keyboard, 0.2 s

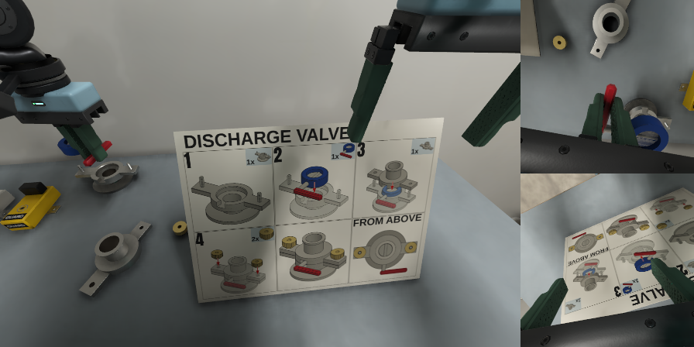R 159 108 179, 0 100 0, -100 0 6, 110. L -308 229 298, 1 100 0, -100 1 6, 11. Base. Camera 421, 0 69 73, 100 0 0

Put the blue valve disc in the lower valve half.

L> x11 B -1 19 1.6
